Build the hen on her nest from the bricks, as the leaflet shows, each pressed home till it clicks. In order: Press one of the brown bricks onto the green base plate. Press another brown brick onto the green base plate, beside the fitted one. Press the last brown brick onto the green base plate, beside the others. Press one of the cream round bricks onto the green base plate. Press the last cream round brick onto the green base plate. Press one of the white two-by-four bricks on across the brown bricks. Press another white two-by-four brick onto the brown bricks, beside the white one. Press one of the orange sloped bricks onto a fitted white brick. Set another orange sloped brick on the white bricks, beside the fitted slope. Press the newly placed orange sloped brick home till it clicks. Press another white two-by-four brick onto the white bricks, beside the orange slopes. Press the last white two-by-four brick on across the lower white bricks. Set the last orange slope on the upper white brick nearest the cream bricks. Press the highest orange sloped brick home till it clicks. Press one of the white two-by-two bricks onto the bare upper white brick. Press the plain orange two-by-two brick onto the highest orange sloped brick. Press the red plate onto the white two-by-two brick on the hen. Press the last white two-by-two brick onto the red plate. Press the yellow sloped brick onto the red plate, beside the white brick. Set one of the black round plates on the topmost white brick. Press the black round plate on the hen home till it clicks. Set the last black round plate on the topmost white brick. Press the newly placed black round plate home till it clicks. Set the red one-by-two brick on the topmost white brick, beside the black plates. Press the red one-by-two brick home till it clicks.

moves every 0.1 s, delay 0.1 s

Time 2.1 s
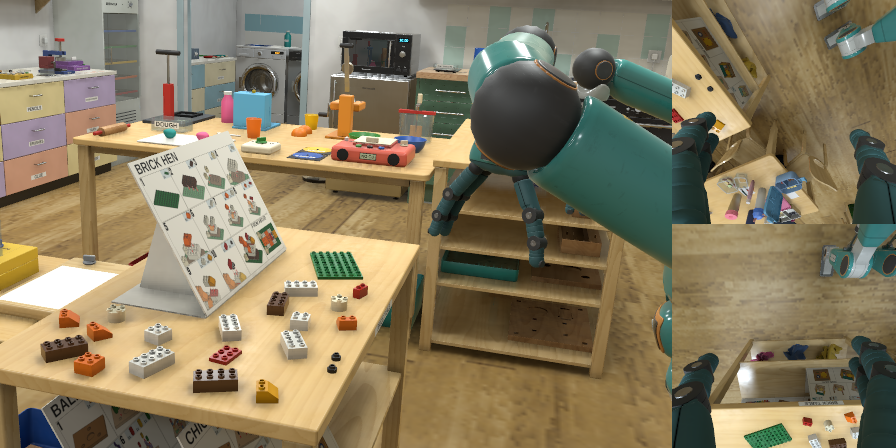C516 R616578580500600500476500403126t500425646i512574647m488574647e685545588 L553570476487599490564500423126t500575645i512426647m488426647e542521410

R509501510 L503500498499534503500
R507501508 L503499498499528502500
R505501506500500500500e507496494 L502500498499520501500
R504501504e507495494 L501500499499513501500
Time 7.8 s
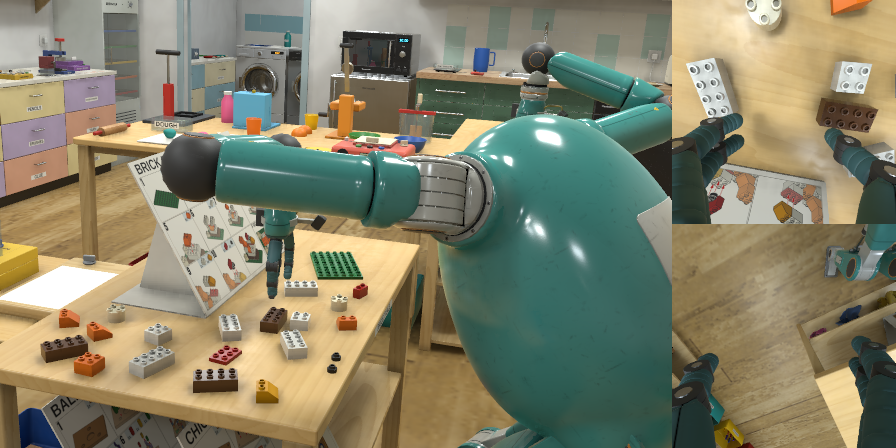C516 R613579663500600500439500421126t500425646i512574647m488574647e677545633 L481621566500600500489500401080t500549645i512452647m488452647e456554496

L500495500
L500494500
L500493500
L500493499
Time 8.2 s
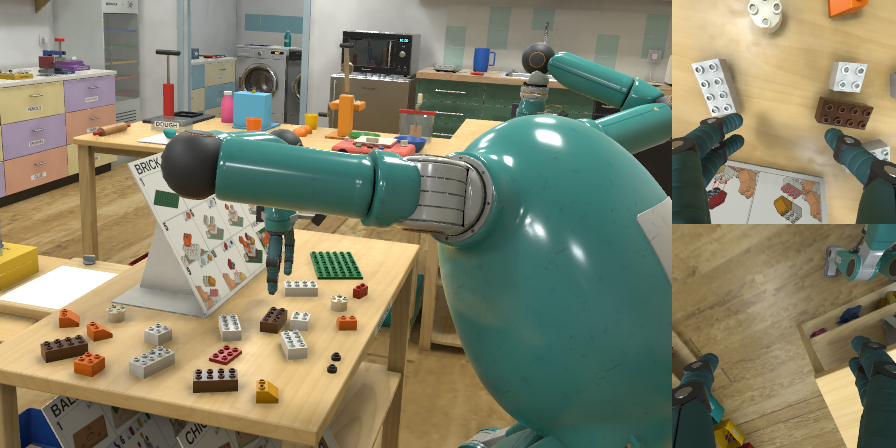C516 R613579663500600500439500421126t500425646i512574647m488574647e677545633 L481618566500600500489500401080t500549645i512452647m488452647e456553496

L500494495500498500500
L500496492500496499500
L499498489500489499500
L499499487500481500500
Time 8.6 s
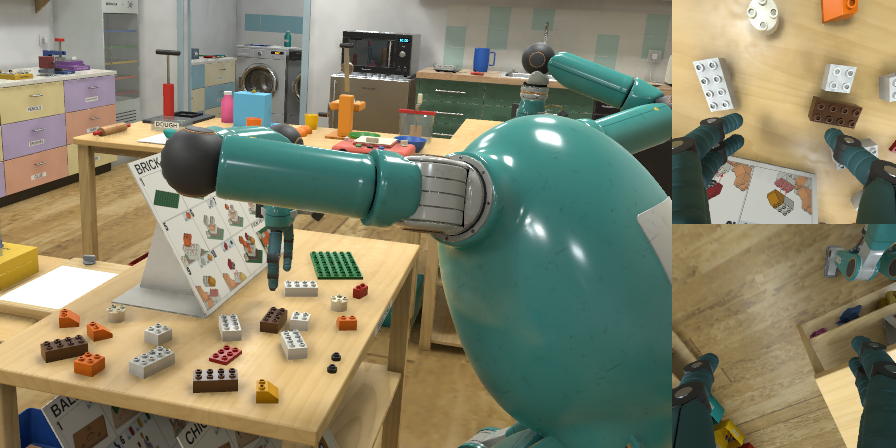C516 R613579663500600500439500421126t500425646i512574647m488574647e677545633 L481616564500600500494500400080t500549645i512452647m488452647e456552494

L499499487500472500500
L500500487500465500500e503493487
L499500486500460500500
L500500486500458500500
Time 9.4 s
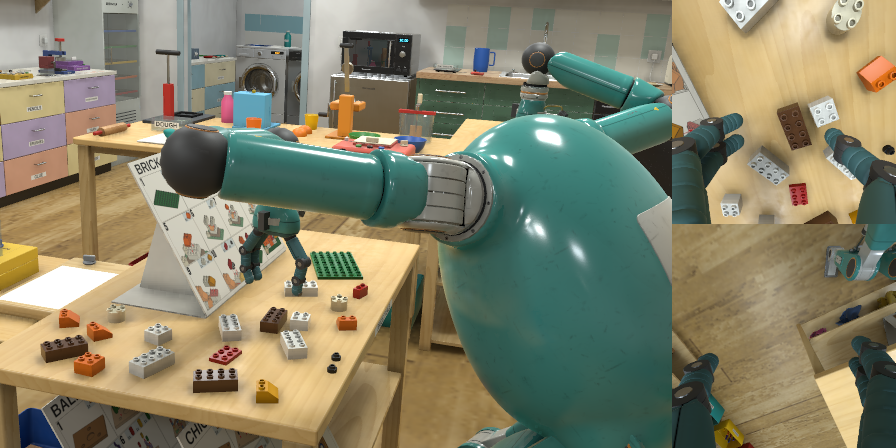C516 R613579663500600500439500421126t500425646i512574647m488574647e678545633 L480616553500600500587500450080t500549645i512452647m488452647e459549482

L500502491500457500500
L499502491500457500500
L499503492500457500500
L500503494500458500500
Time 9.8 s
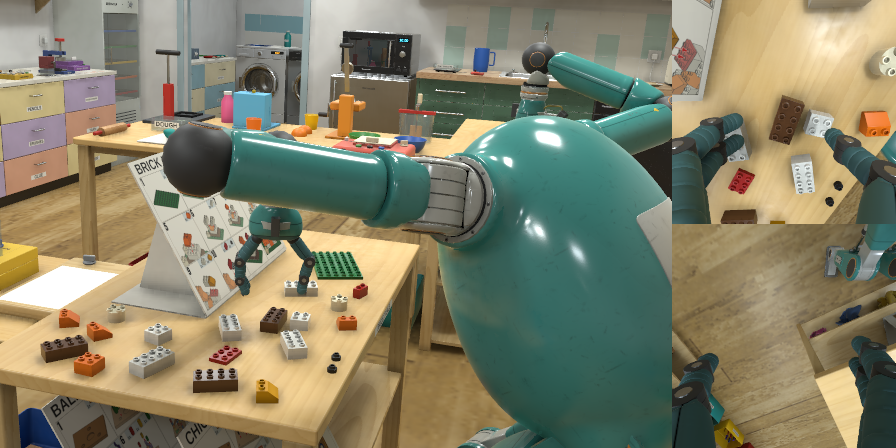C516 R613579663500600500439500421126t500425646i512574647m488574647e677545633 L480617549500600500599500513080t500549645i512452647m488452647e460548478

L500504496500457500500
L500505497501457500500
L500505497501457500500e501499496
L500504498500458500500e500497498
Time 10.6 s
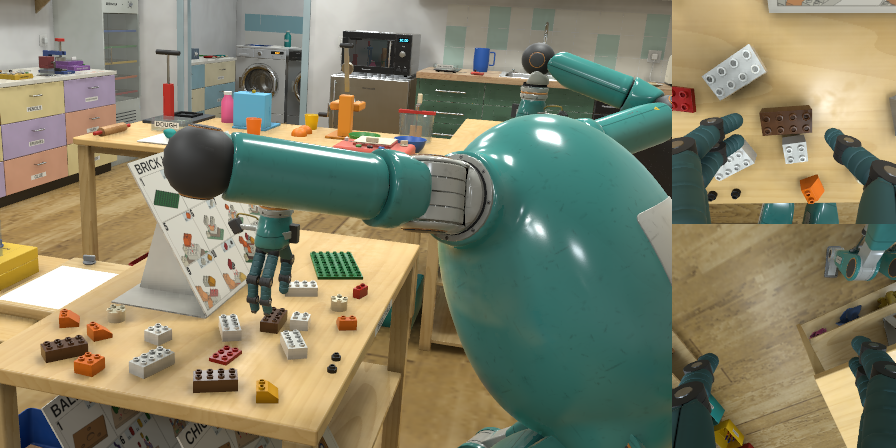C516 R613579663500600500439500421126t500425646i512574647m488574647e678545633 L481620547500600500529500596080t500549645i512452647m488452647e461548476

L500501500500494500500
hold
hold
hold
L501506501
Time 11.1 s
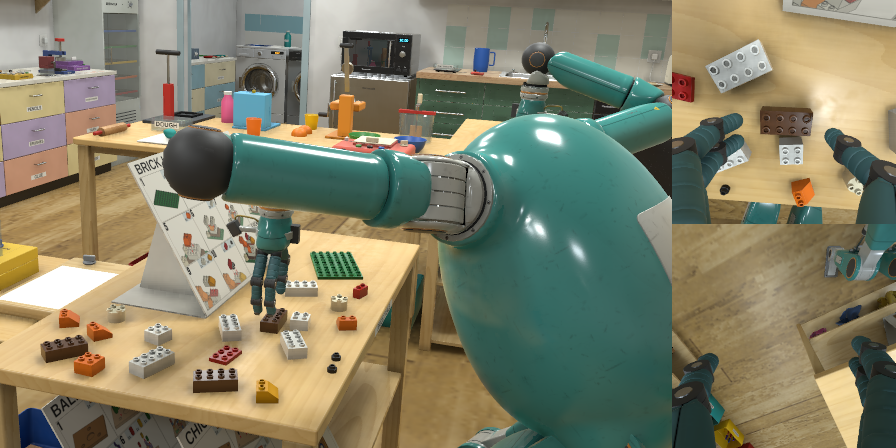C516 R613579663500600500439500421126t500425646i512574647m488574647e678545633 L481621547500600500521500598080t500549645i512452647m488452647e461548476

L502512502t500499500
L502516501t500495500i500503500m500503500
L501517501t500497500
L500513501t500496500i500505500m500505500
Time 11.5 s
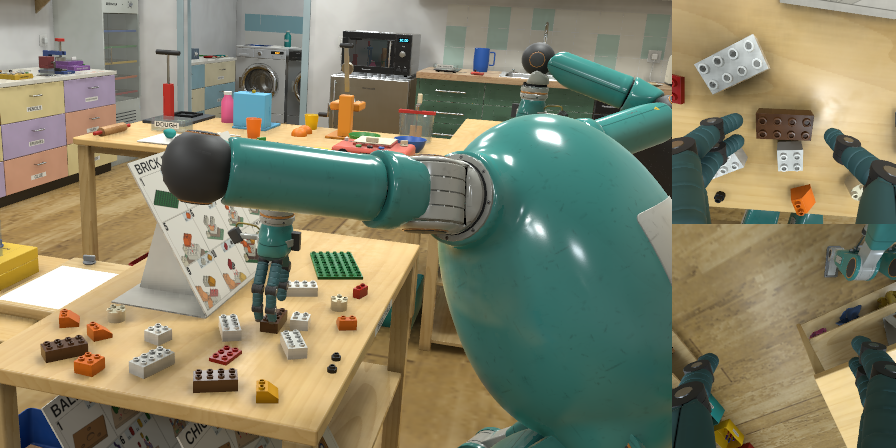C516 R613579663500600500439500421126t500425646i512574647m488574647e678545633 L481625547500600500522500598078t500548645i512452647m488452647e460550477

L500508500t500502500i500501500m500501500
L500504500t500494500i500506500m500506500
Lt500499500i500502500m500502500
Lt500495500i500505500m500505500
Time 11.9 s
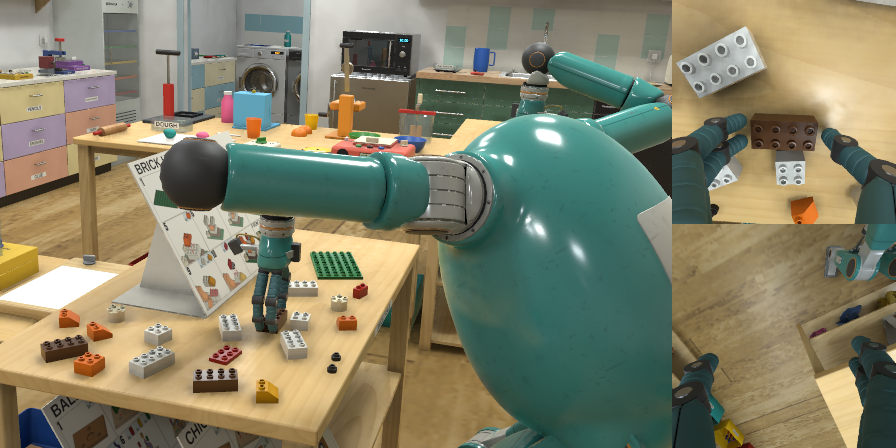C516 R613579663500600500439500421126t500425646i512574647m488574647e678545633 L481629547500600500522500598072t500545645i512456647m488456647e459552478

Lt500489499i500510499m500510499
Lt500495500i500505500m500505500
Lt500501500i500500501m500501500
Lt500491499i500507499m500507499
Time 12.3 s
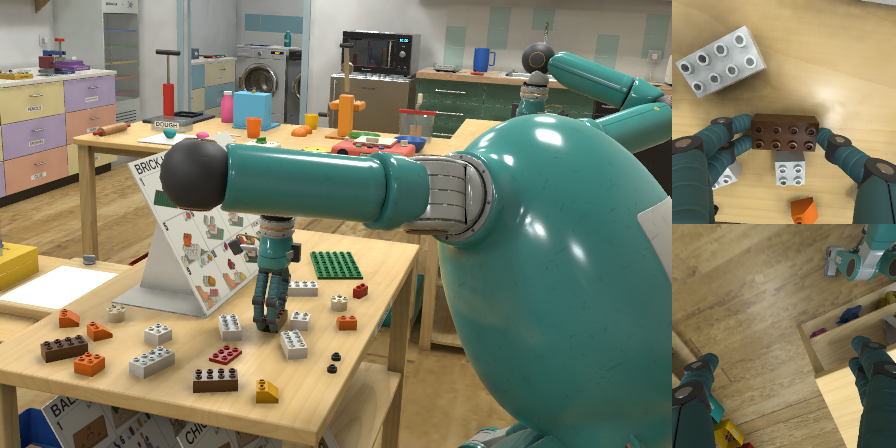C516 R613579663500600500439500421126t500425646i512574647m488574647e678545633 L481629547500600500522500598060t500540645i512462647m488462646e459553478

Lt500480497i500515498m500514498
Lt500473494i500520496m500519497
hold
Lt500474493i500521496m500521496
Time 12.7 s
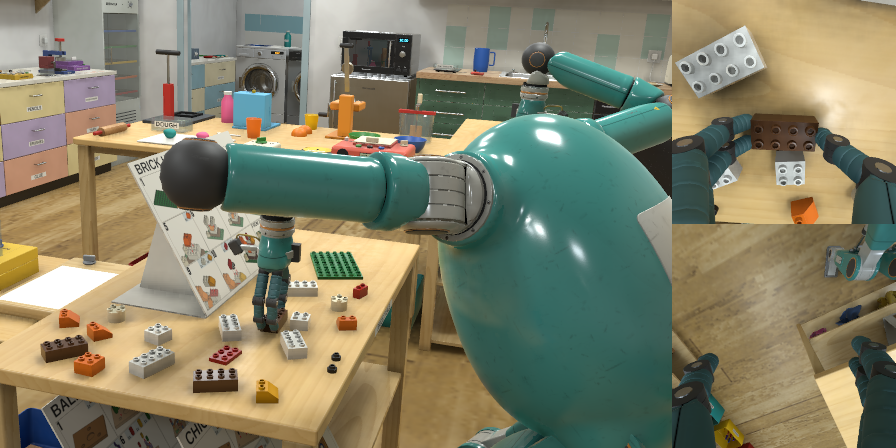C516 R613579663500600500439500421126t500425646i512574647m488574647e678545633 L481629547500600500522500598057t500538646i512463647m488463646e459553478

hold
hold
L501488503500501500500
L503477509500502500500
L509476527500506500500e494493530
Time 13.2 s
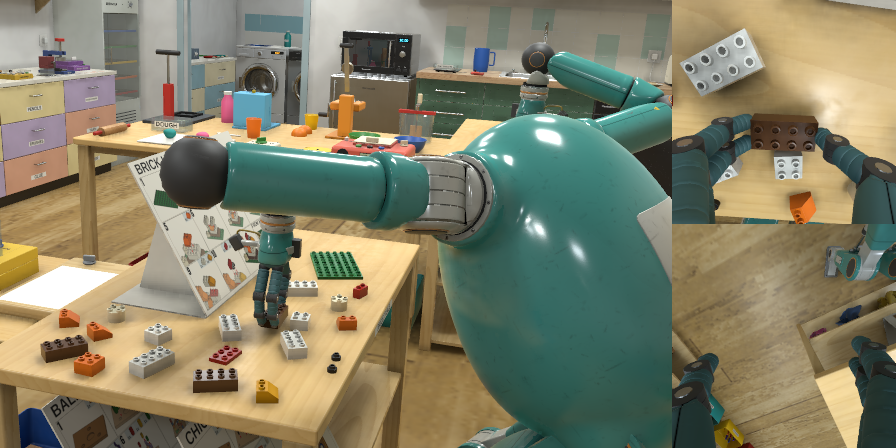C516 R613579663500600500439500421126t500425646i512574647m488574647e678545633 L482626548500600500523500597057t500537645i512463647m488463646e459552478

L515481547500511500500
L518487558500517500500
L519493561500522500500
L519496560500523500500
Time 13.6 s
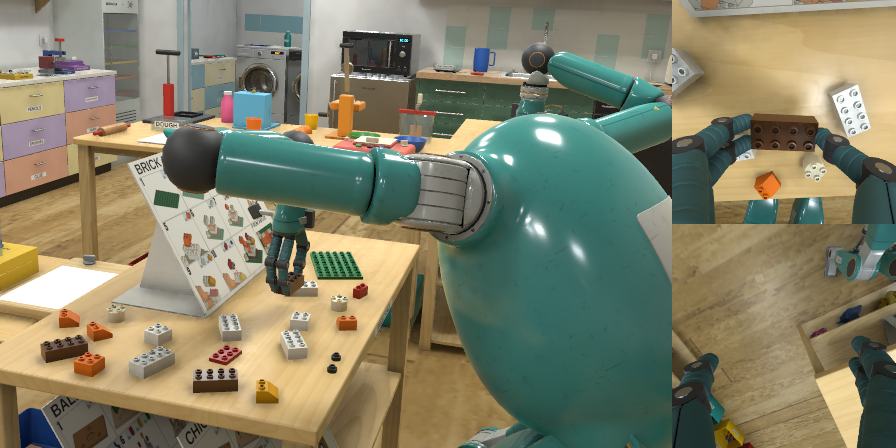C516 R613579663500600500439500421126t500425646i512574647m488574647e678545633 L487619568500600500541500591057t500537645i512463647m488463646e456551497

L519497561500524500500e509505566
L519499561501524500500e514502561
L519500561501524501500
L519500561501525501500
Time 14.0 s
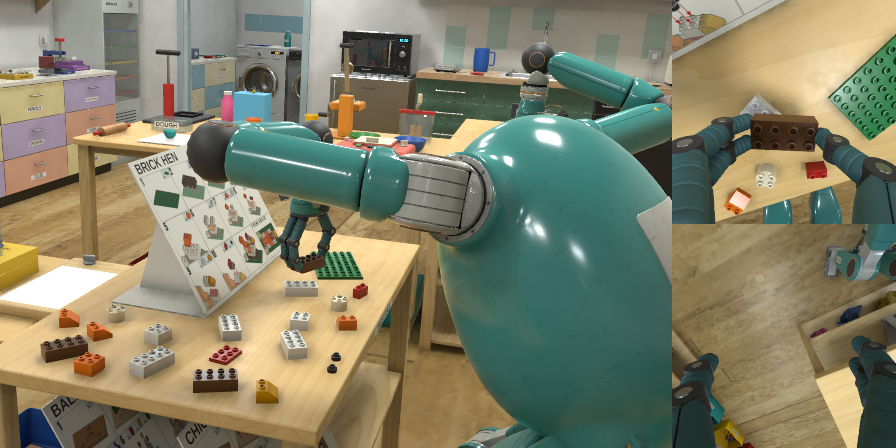C516 R613579663500600500439500421126t500425646i512574647m488574647e677545633 L495618595500600500571500571057t500537645i512463647m488463646e459554526

L519502560501525500500
L518503559501524500500
L517505558501524500500
L514509550501523500500
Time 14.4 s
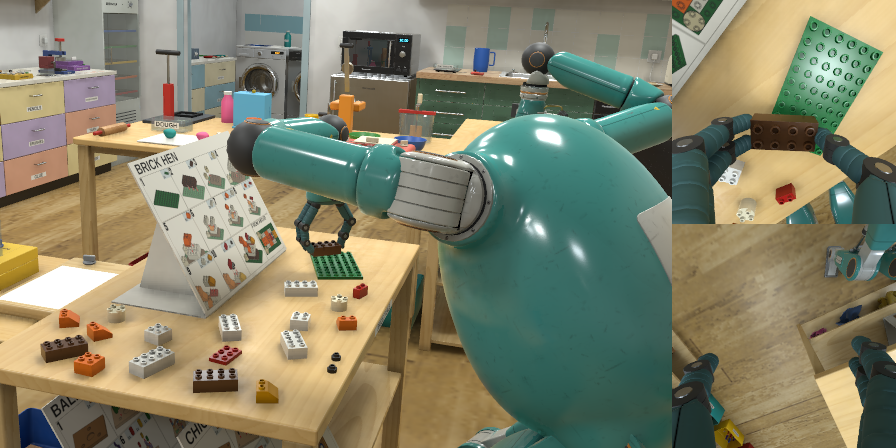C516 R613579663500600500439500421126t500425646i512574647m488574647e678545633 L503619621500600499592500540057t500537645i512463647m488463646e470556550

L511512539502520501500
L506514524502515501500
L502513512501510500500
L499509504
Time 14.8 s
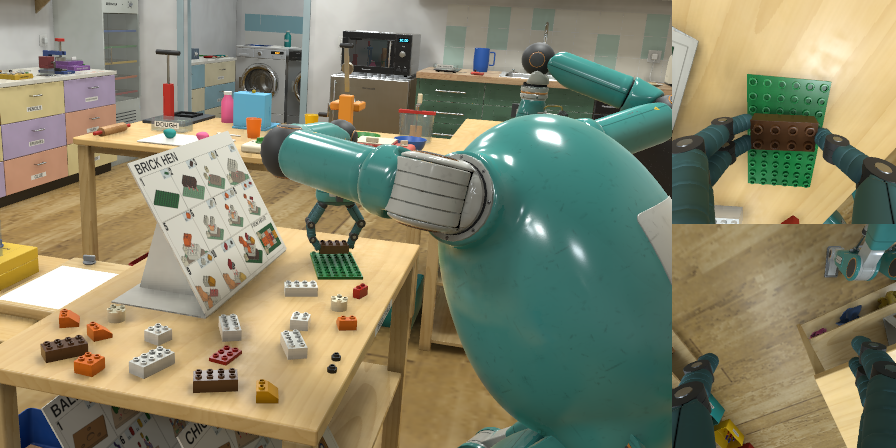C516 R614579663500600500439500421126t500425646i512574647m488574647e678545633 L507624636500600500599500515057t500537645i512463647m488463646e483560564

L499503501501501500500
hold
hold
L501504500
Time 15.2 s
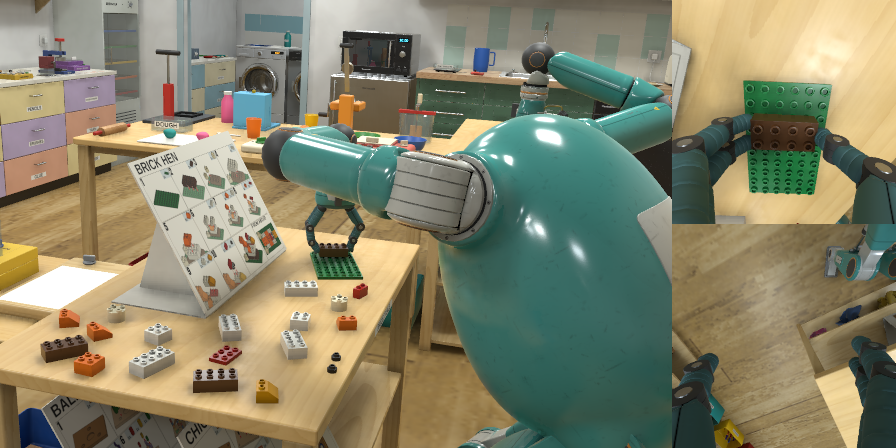C516 R613579663500600500439500421126t500425646i512574647m488574647e678545633 L507625636500600501599500512057t500537645i512463647m488463646e483561565

L502507500500499499500
L503505500
L501502501
hold
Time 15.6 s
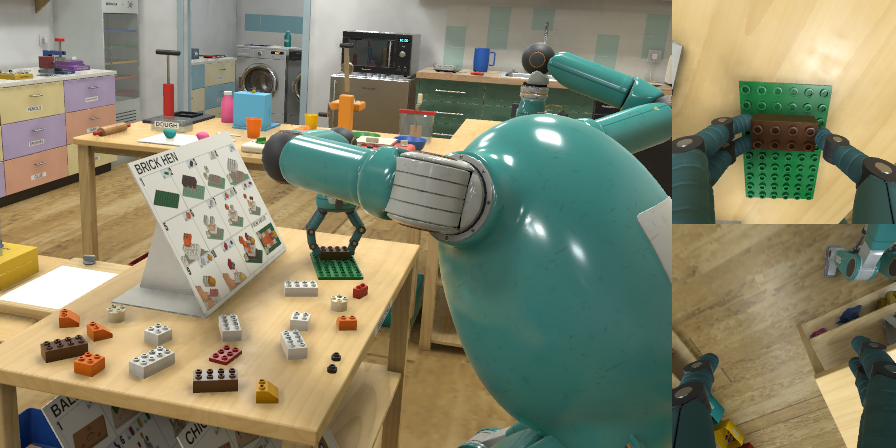C516 R613579663500600500439500421126t500425646i512574647m488574647e678545633 L507627636501600501599499513057t500537645i512463647m488463646e483562565

L499502500
L499505499
L500509498499500500500
L501514497
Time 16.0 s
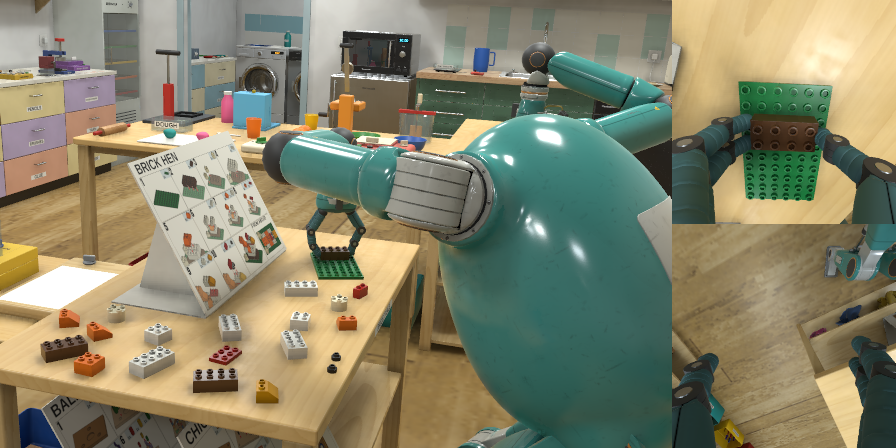C516 R614579663500600500439500421126t500425646i512574647m488574647e678545633 L507627636501600501599499513057t500537645i512463647m488463646e483563565

L501519497498501501500
L501518497
hold
L501517496498500499500
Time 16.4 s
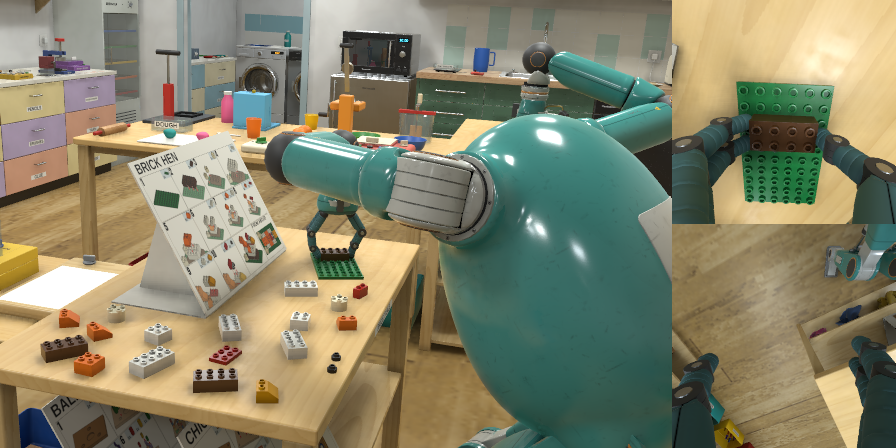C516 R614579663500600500439500421126t500425646i512574647m488574647e678545633 L508628636499600501599501513057t500537645i512462646m488462646e484563565

hold
L501515497t500481496i500516498m500516498
L500508498t500494499i500506500m500506500
L500502500t500501500i500499500m500499500
L500500500t500502500i500498500m500498500
Lt500503500i500497500m500497500
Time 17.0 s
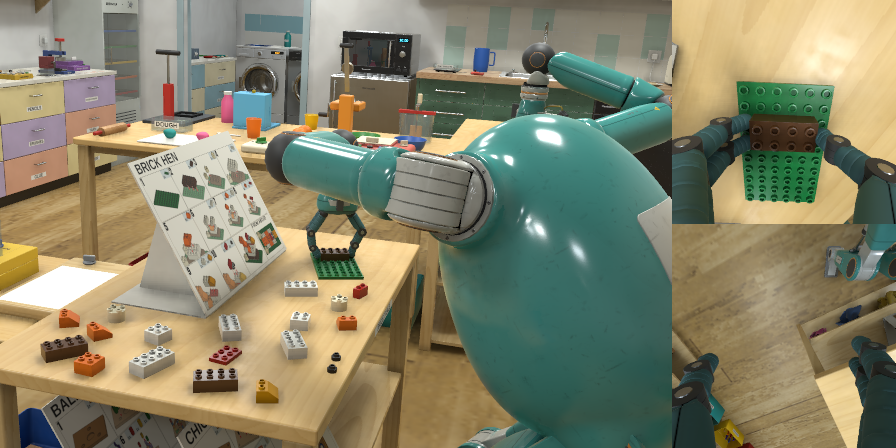C516 R613579663500600500439500421126t500425646i512574647m488574647e678545633 L508628636500600499599500513059t500538644i512461646m488461646e485563566

L500500500t500503500i500496500m500496500
L500497499t500506500i500495500m500495500
L499489496i500497500m500497500
L495482489t500504501i500498501m500498501
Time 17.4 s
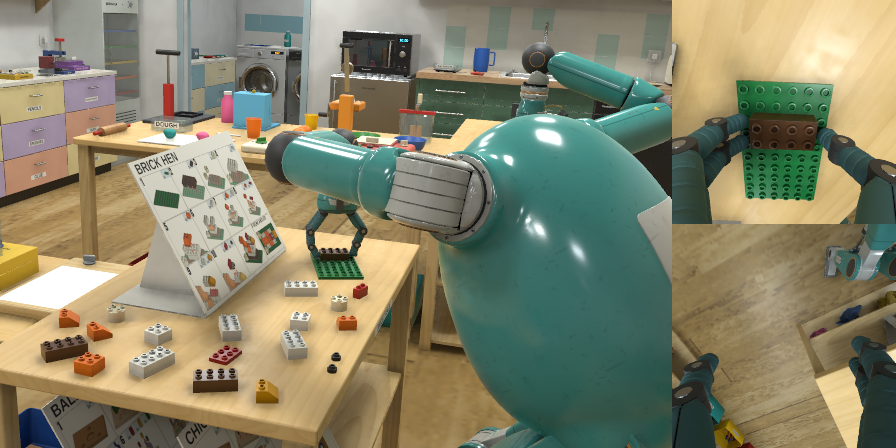C516 R613579663500600500439500421126t500425646i512574647m488574647e678545633 L508627636500600499599500512070t500543645i512456646m488456646e485563566

L487483471t500505501i500496501m500496501
L480487454500499500500i500496500m500496500
L476492446500498500500
L475494444500497500500e463490448
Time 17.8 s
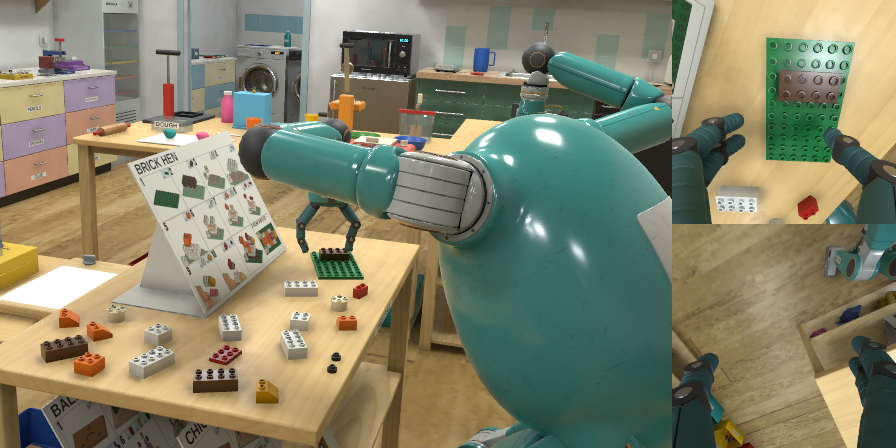C516 R613579663500600500439500421126t500425646i512574647m488574647e678545633 L502621622500600500599500513079t500549646i512452647m488453647e474559556

L474496443499496499500
L474496443499495499500
L473497443499494500500
L473498444499494500500
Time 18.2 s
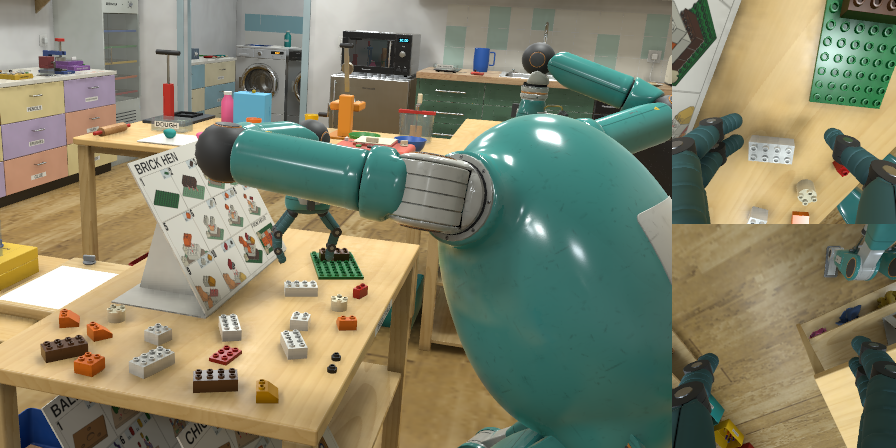C516 R613579663500600500439500421126t500425646i512574647m488574647e678545633 L491619597500600500598500520080t500549646i512452647m488452646e461555532

L472498444499495500500
L471498445499495500500
L470498445499495500500e498490436
L470499446500495500500e505487437
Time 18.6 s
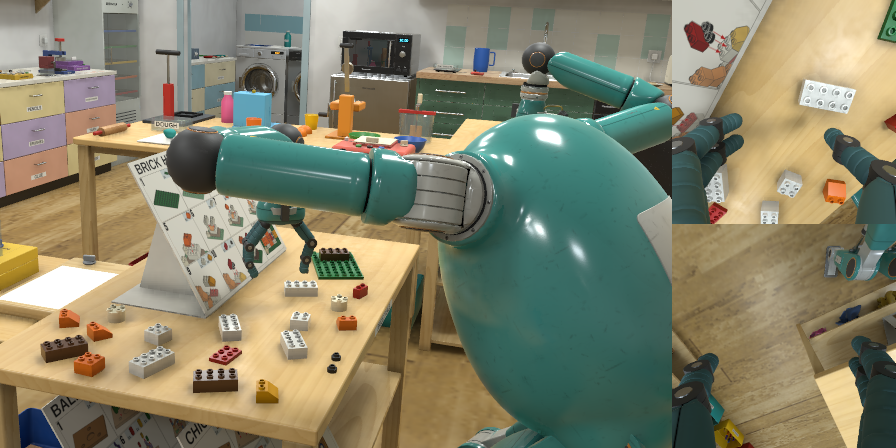C516 R613579663500600500439500421126t500425646i512574647m488574647e678545633 L479618573500600500596500528080t500549646i512452647m488452646e455553505

L469499447500494500500
L467499448499494500500
L465499449499495500500
L463499450500495500500
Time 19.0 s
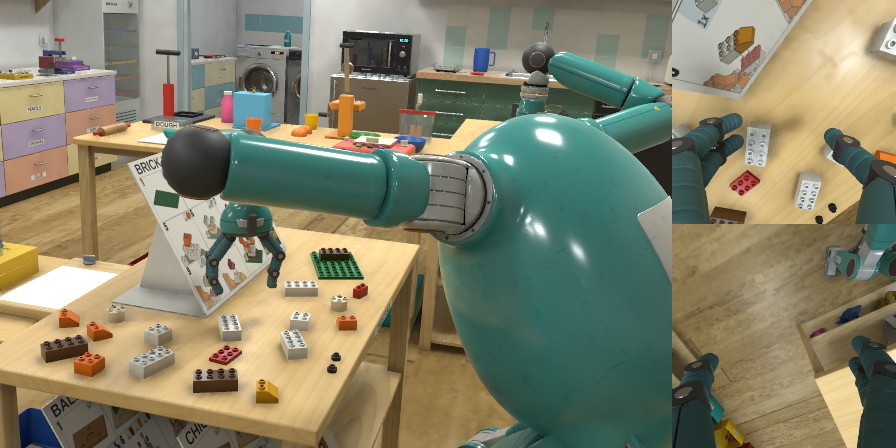C516 R613579663500600500439500421126t500425646i512574647m488574647e678545633 L466617549500600500593500536080t500549646i512452647m488452646e460549478

L460499453500495500500
L457499456499495500500
L454500459499494500500
L451500463500494500500
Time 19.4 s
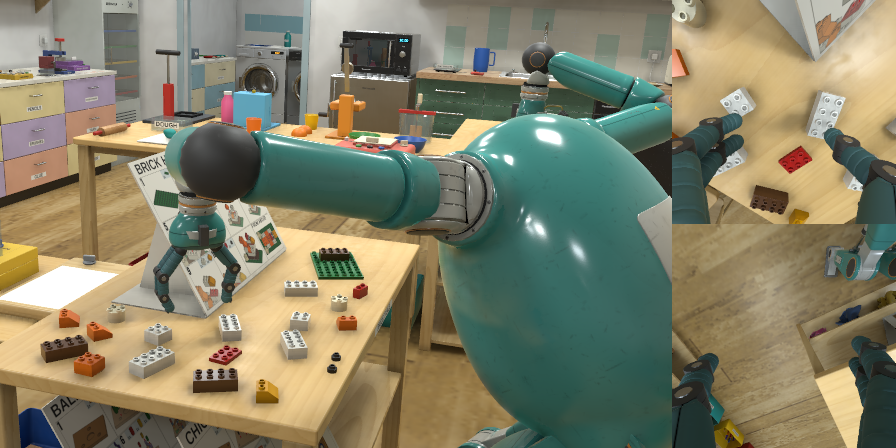C516 R613579663500600500439500421126t500425646i512574647m488574647e678545633 L448617529500600500590500543080t500549646i512452647m488452646e469544460

L447501468500495500500
L445501474500495501500
L444502480500495501500
L445503485500495501500e486508519
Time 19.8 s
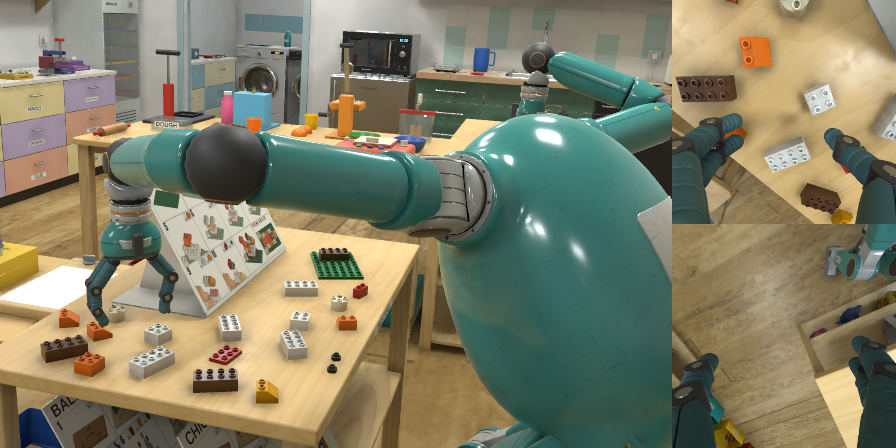C516 R613579663500600500439500421126t500425646i512574647m488574647e678545633 L425617515501600500587499550080t500549646i512452647m488452646e471544457

L451504490499496501500
L460503495499497501500
L472505497
L482505499500499501500
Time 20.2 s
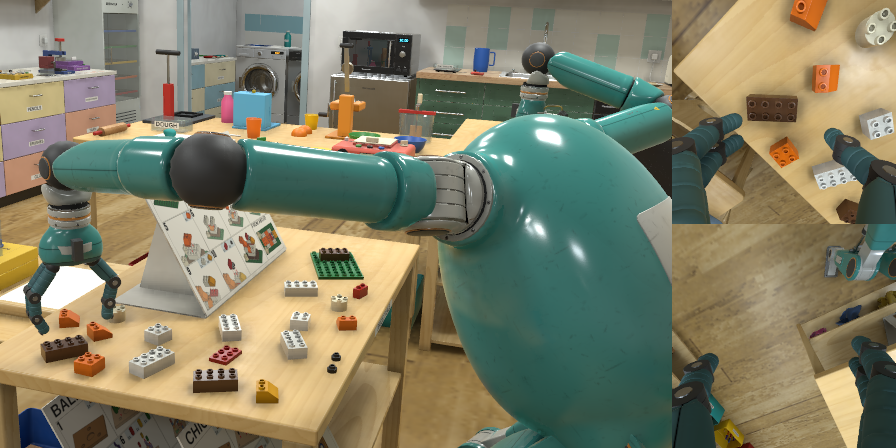C516 R613579663500600500439500421126t500425646i512574647m488574647e678545633 L406619511501600500584500555080t500549646i512452647m488452646e465548465

L492503500
hold
hold
L500508502
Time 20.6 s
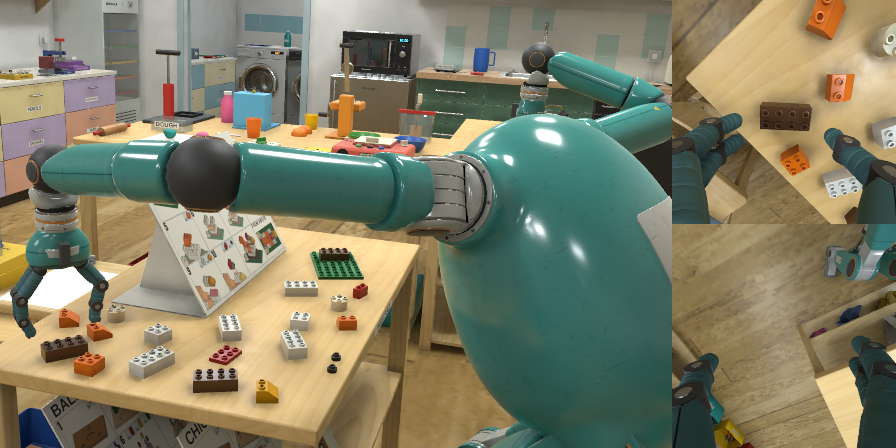C516 R613579663500600500439500421126t500425646i512574647m488574647e678545633 L403620511500600500583500555080t500549646i512452647m488452646e464550469

L500515502t500498500i500501500m500501500
L500519502t500499500i500502500
L500517501t500495500i500504500m500505500
L500513501i500505500m500505500
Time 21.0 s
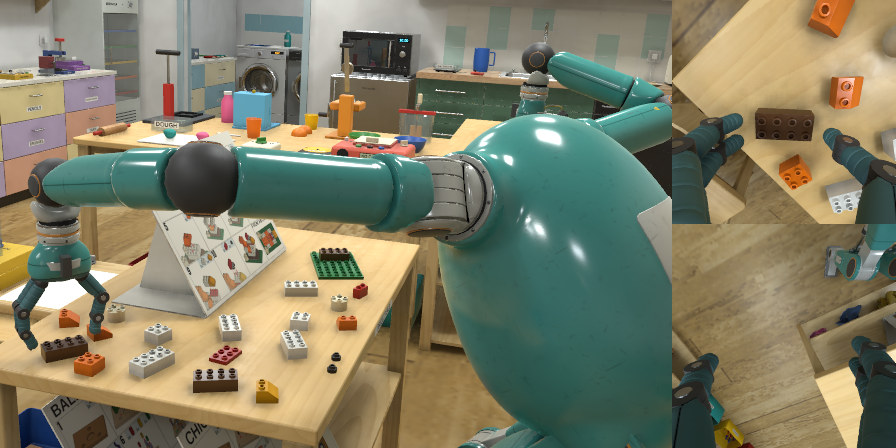C516 R613579663500600500439500421126t500425646i512574647m488574647e678545633 L403626511500600500583500555078t500548646i512453647m488452646e463552469

L500509500t500497500m500505500
Lt500501500i500501500m500502500
Lt500494500i500507500m500507500
Lt500498500i500502500m500502500
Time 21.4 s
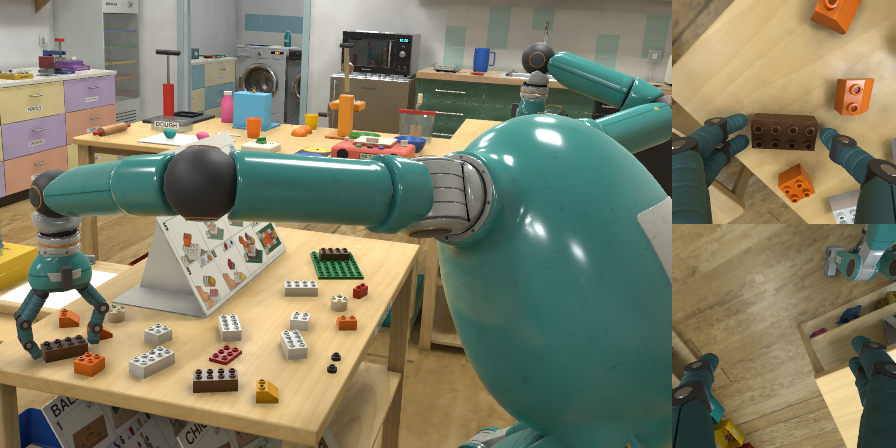C516 R613579663500600500439500421126t500425646i512574647m488574647e678545633 L403629511500600500583500555071t500545646i512456647m488457646e463553470

Lt500489499i500508500m500508500
L500500500t500495500i500505500m500505500
Lt500499500i500505500m500501500
Lt500493499i500505499m500505499
Lt500482496i500511498m500512498
Lt500473494i500518497m500519497
hold
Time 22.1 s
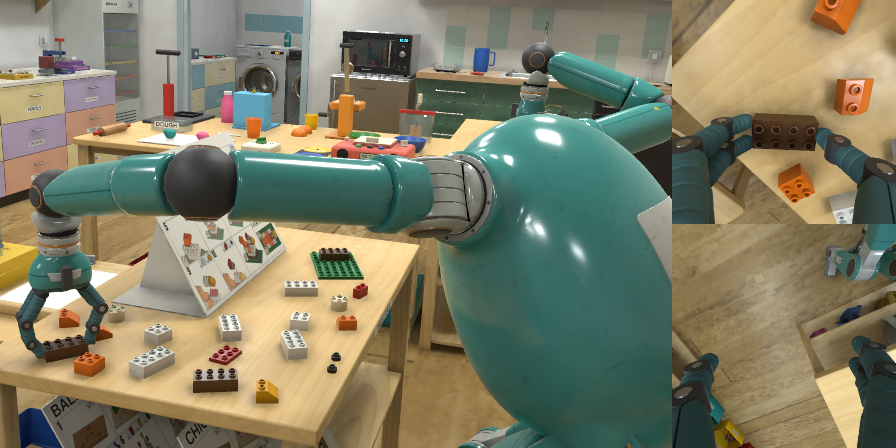C516 R613579663500600500439500421126t500425646i512574647m488574647e678545633 L403629511500600500583500555059t500538645i512462646m488462646e463553470

Li500520496m500520496
Lm500521496
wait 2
L504490500
L512481501
L529478504500501500500
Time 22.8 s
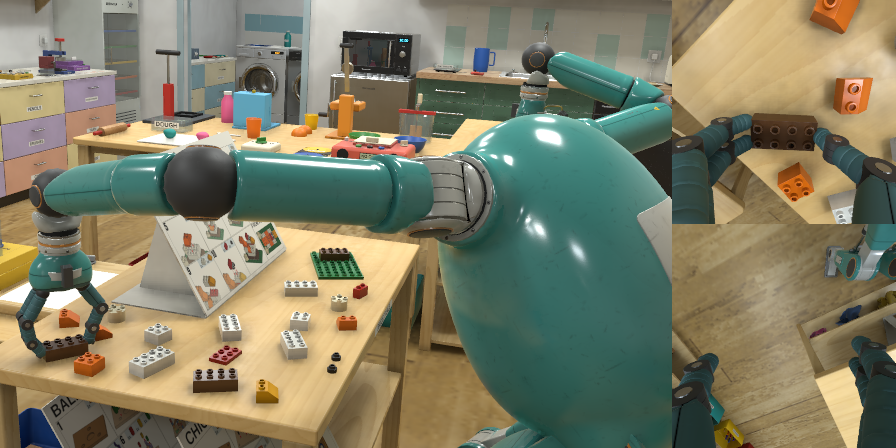C516 R613579663500600500439500421126t500425646i512574647m488574647e678545633 L403628511500600500583500555057t500537645i512462646m488462646e463553469

L545482506500502500500
L554486510500503500500
L556490514500503499500
L557494519500504499500
